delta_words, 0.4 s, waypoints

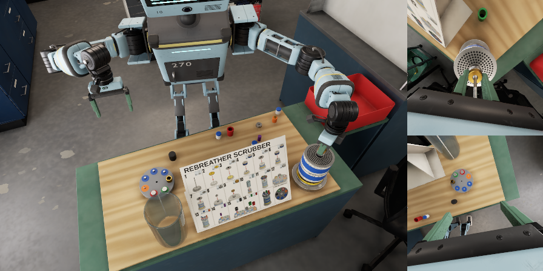R -370 709 701, 5 97 -25, -97 0 -23, 110. L 420 854 602, -1 100 1, 65 0 76, 28. Base. Camera 1084, -4 78 62, 100 5 0

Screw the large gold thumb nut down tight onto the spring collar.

R right 0 L right 0 cw 1 open 18 B500500500
